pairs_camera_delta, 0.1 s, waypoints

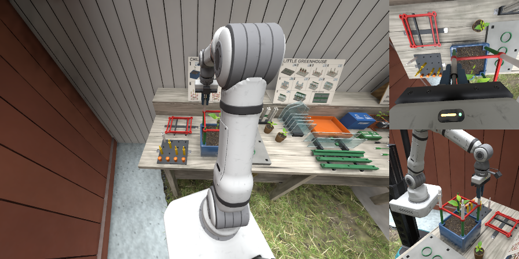R 57 -150 718, 0 68 73, 100 1 -1, 14. Base. Head -18 48. Camera 735, 0 -67 -74

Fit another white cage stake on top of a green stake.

position x=+0 y=+0 z=+0 grip=+17 | base forward=+0 left=+0 turn_left=+0.0 | head pan=+1.0 tilt=+0.2
